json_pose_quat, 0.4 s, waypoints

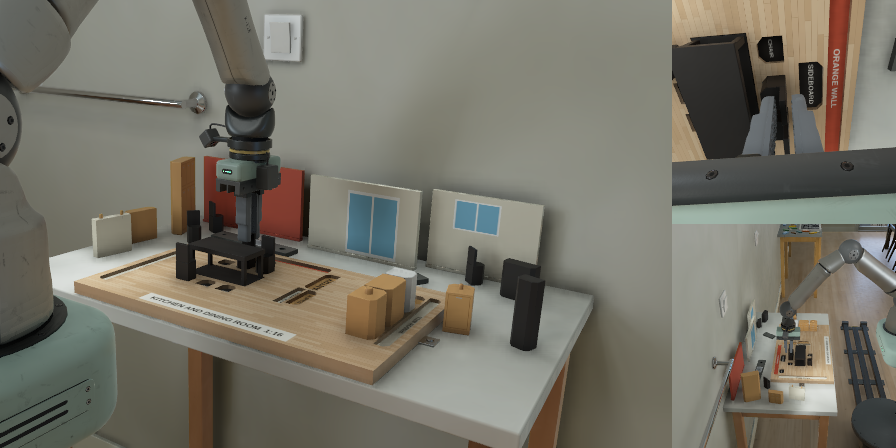R 588 119 74, 0 0 -100, 100 1 0, 13. Base. Camera -236 -490 360, 85 46 -25, 49 -87 5
{"arm": {"position": [0.588, 0.119, 0.074], "rotation": [0.001, 0.705, 0.709, -0.002], "gripper": 0.013}, "base": [0.000, 0.000, 0.000]}

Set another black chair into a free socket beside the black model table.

{"arm": {"position": [0.626, 0.168, 0.137], "rotation": [-0.016, 0.747, 0.663, 0.037]}}
